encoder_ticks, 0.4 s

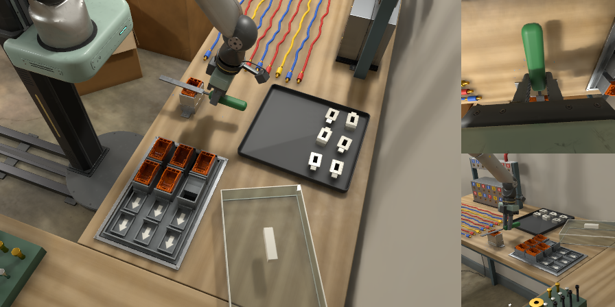R joints 10 40 8 102 -8 53 3, 506 -35 69, -25 -1 -97, 0 -100 1, 25. Torso joints 576. Base. Camera 774 -690 814, -19 54 -82, 94 35 2
2157,2501,2138,3211,1959,2652,2078,25,576,0,0,2048

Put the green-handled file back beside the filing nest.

2153,2511,2140,3194,1963,2646,2081,20,575,0,0,2048
